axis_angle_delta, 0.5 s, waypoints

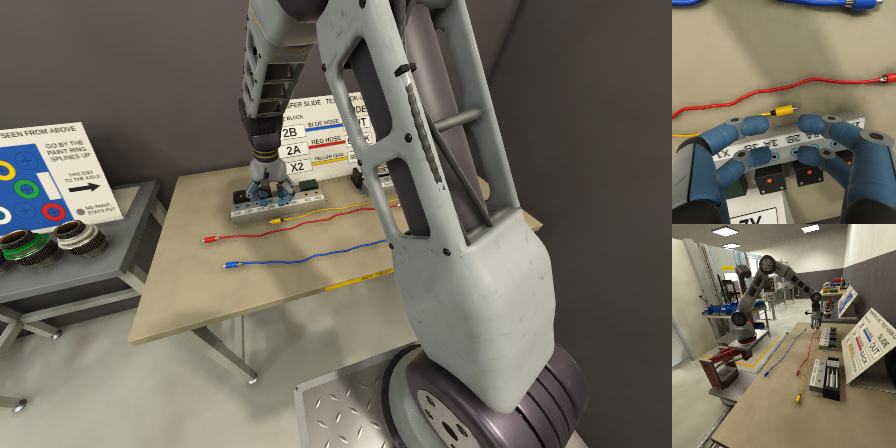R 834 193 96, 3 9 -100, 16 98 9, 26, tips 18 -21 131, 18 21 130, -18 21 130, -18 -21 131. Base. Head -17 46. Camera 284 166 532, 67 -21 -72, -30 -95 0

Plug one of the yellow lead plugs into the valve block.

position: 1.0 0.5 -4.3; rotation: -0.47 0.09 0.88 10.5; gripper: 2.7; thumb: 0.0 0.0 0.0; index: 0.0 0.1 0.0; middle: 0.0 0.1 0.0; ring: 0.0 0.0 0.0
base: 0.0 0.0 0.0
head: -0.1 0.0
